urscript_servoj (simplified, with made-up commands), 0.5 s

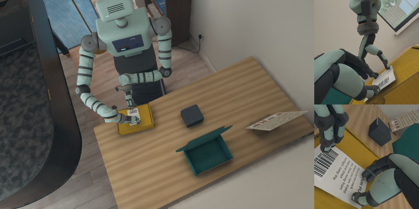R joints 61 38 -42 79 108 -82 -18, 557 -93 87, 0 0 -100, 18 98 0, 34, tips 13 16 104, 18 63 105, 4 62 105. L joints 47 3 -71 98 -6 -118 123, 457 -94 103, 71 -2 -71, -71 -10 -70, 23, tips 13 -21 104, 18 -57 105, 4 -57 105. Torso joints 223. Base. Camera 987 101 1250, -40 -1 -92, 21 97 -11
right: servoj([1.0653, 0.6654, -0.7328, 1.3776, 1.8898, -1.4378, -0.3093])
right: rq_move(148)
right: set_thumb([0.013, 0.016, 0.104])
right: set_index([0.018, 0.063, 0.105])
right: set_middle([0.004, 0.062, 0.105])
left: servoj([0.8271, 0.0509, -1.2443, 1.7160, -0.0990, -2.0576, 2.1465])
left: rq_move(182)
left: set_thumb([0.013, -0.021, 0.104])
left: set_index([0.018, -0.057, 0.105])
left: set_middle([0.004, -0.057, 0.105])
set_torso([0.223])
set_base([0.000, 0.000, 0.0000])

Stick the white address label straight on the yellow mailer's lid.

right: servoj([1.0589, 0.6612, -0.7332, 1.3678, 1.8879, -1.4350, -0.3210])
right: rq_move(141)
right: set_thumb([0.013, 0.015, 0.105])
right: set_index([0.018, 0.063, 0.106])
right: set_middle([0.004, 0.066, 0.107])
left: servoj([0.7671, 0.0593, -1.2634, 1.7907, -0.1299, -2.1041, 2.1328])
left: rq_move(184)
left: set_thumb([0.013, -0.022, 0.104])
left: set_middle([0.004, -0.056, 0.104])
set_base([0.000, 0.000, -0.0002])
